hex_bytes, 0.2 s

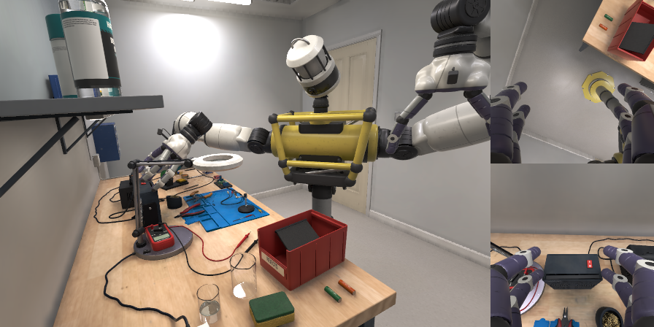R -444 287 1039, -69 63 -36, -47 -1 88, 142, tips 30 -84 234, 29 84 235, -29 84 234, -29 -84 235. L 534 147 675, 0 100 0, -80 0 60, 202, tips 29 117 235, 29 -117 235, -29 -117 235, -29 117 235. Camera 498, -1 23 97, 100 6 0

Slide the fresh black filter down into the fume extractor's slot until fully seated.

8288027E08008008004AE800800800800800800800800800800800800800800800800800800000800800800800800800800800800800800800
